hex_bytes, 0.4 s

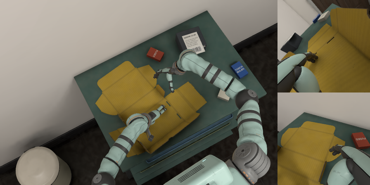R 30 1588 646, -27 69 -67, -53 47 71, 81, tips 13 -32 89, 18 110 90, 3 111 91. L -10 1691 514, 1 100 2, -66 2 -75, 81, tips 13 31 89, 18 -110 89, 3 -111 91. Base. Camera 2469, -5 93 36, 100 5 0

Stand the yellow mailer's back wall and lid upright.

76C8C39FC7E88A78D8000800800800800800800800800800800800800800800800000800800800800800800800800800800800800
